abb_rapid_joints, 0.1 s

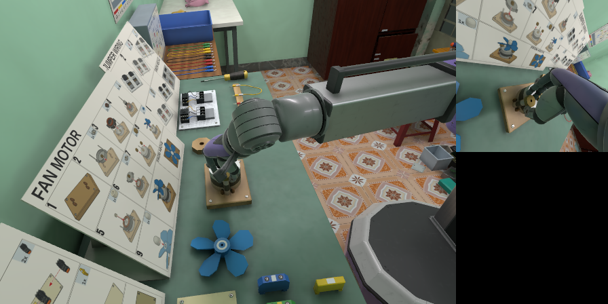R joints -14 94 249 -37 -85 60, 815 79 86, -13 -11 -99, 65 -76 0, 20, tips 12 29 122, 24 65 123, 6 64 123, -8 29 67, -16 31 57. Torso joints 532. Base. Camera 816 528 538, -2 -76 -65, -99 9 -7
MoveAbsJ [-13.9,94.3,249.3,-36.7,-84.8,60.1], vmax, fine, tool0;
g_MoveTo 20.2;
Set_thumb [11.5,29.4,122.4];
Set_index [23.8,65.2,122.6];
Set_middle [5.8,64.1,123.1];
Set_ring [-8.0,28.7,67.3];
Set_little [-16.2,31.3,57.3];
Set_torso [532.1];
Set_base [0.0,0.0,0.0];

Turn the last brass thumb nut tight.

MoveAbsJ [-11.6,94.7,204.9,-28.6,-69.2,34.8], vmax, fine, tool0;
g_MoveTo 21.0;
Set_thumb [12.5,28.9,122.5];
Set_index [23.8,66.7,122.7];
Set_middle [5.9,64.4,123.0];
Set_ring [-8.0,28.7,66.4];
Set_little [-15.7,31.0,58.0];
Set_base [0.1,0.0,0.0];
